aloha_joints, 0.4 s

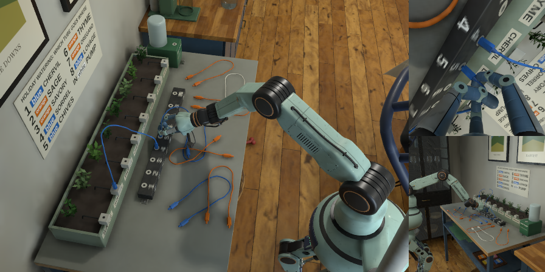R joints 33 56 81 117 44 -144, 683 -293 891, 89 13 -44, 43 11 90, 13, tips 0 27 104, 8 2 142, -8 2 143. Torso joints 275. Base. Camera 342 663 2072, 11 -63 -77, -99 -17 1
[0.579, 0.977, 1.418, 2.035, 0.770, -2.520, 0.09, 0.000, 0.027, 0.104, 0.008, 0.002, 0.142, -0.008, 0.002, 0.143, 0.275, 0.000, 0.000, 0.000]

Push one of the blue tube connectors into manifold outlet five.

[0.575, 0.996, 1.399, 2.036, 0.765, -2.518, 0.07, 0.000, 0.027, 0.104, -0.005, -0.002, 0.134, 0.006, -0.002, 0.135, 0.275, 0.000, 0.000, 0.000]
